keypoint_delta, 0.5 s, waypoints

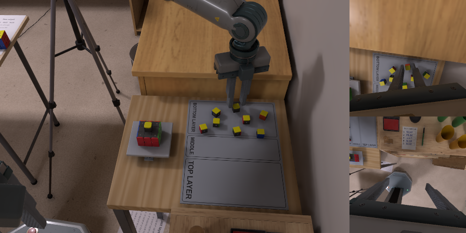R -212 406 102, 0 100 0, -17 0 -99, 128. L 137 707 634, 0 100 -1, 98 1 20, 26. Base. Camera 1603, -4 77 64, 100 5 0

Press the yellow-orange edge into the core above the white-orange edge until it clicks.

R500500500500500500500500500 L500513500500501501500501501 B500500500
